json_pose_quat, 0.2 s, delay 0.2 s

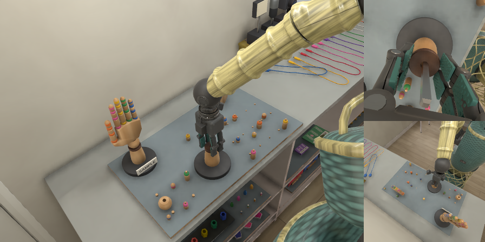R 580 -77 124, 0 0 -100, -99 -12 0, 44. Camera 26 308 892, 64 -33 -69, -54 -83 -11
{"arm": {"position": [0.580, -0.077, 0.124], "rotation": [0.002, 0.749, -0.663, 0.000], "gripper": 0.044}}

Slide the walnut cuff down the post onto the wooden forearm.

{"arm": {"position": [0.580, -0.077, 0.122], "rotation": [0.002, 0.749, -0.662, 0.000], "gripper": 0.035}}
